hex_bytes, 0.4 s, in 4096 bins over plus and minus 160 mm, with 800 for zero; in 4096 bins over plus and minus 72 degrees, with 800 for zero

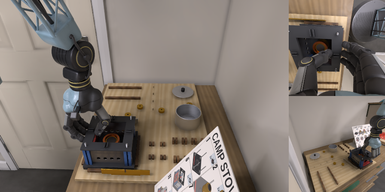R -193 514 530, -1 100 -1, -100 -1 6, 25, tips 0 -26 175, 30 22 178, 0 22 178, -30 22 177. Base. Camera 634, -1 58 81, 100 2 0

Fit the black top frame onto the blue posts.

7FF7FF80D7F77FF800D7A8006B18828008AB8368008AC8368008A0833800800800
